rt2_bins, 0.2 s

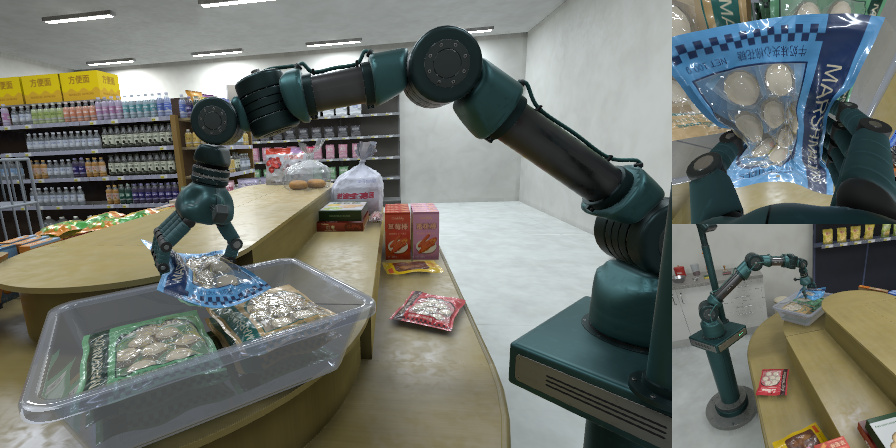R 491 623 341, 14 22 -96, 7 97 24, 85, tips 0 -54 144, 35 51 146, 12 49 147, -12 50 147, -35 52 147. Camera -166 800 534, 79 -58 -20, -60 -80 -4

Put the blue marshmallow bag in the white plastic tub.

0 117 160 115 128 128 128 88 128 128 128 128 128 128 128 128 128 128 128 128 128 128 128
